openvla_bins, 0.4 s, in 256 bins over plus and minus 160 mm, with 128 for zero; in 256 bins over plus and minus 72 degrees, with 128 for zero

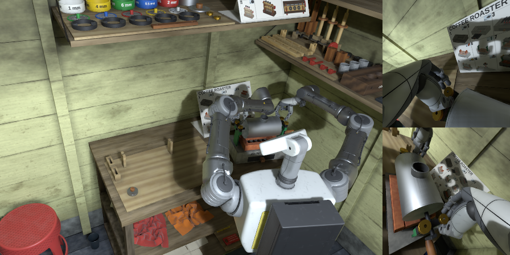R 541 -61 1841, -7 81 58, -81 -38 44, 28, tips 15 28 134, 25 72 136, 6 72 135, -11 45 63. L 265 -38 1773, -6 81 58, 91 28 -29, 28, tips 15 -28 134, 26 -73 136, 7 -72 135, -11 -45 65. Base. Camera 1202, 7 -81 -58

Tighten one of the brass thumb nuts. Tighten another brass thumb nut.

128 128 127 128 127 127 68 128 128 128 128 128 128 129 128 128 128 127 131 128 128 127 128 126 127 69 128 128 128 128 128 128 128 128 128 128 128 130 128 128 128
